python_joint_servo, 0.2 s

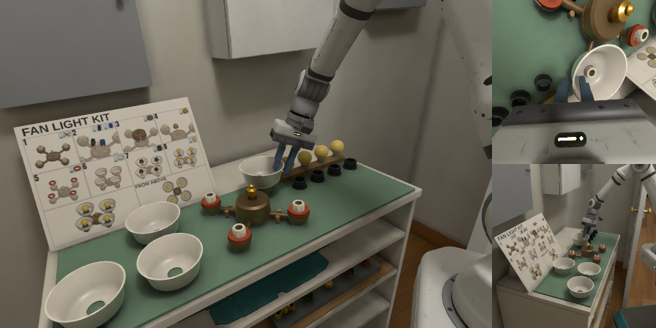R joints 37 28 113 34 38 -10, 510 -246 86, 29 21 -93, 75 55 36, 20. Torso joints 491. Base. Camera 216 378 429, 49 -76 -43, -85 -52 -7
arm.servo_j([0.649, 0.490, 1.967, 0.588, 0.667, -0.178])
arm.gripper.move(0.020)
torso.move(0.491)
base.move(0.000, 0.000, 0.000)

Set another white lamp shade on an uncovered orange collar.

arm.servo_j([0.654, 0.477, 1.966, 0.579, 0.679, -0.170])
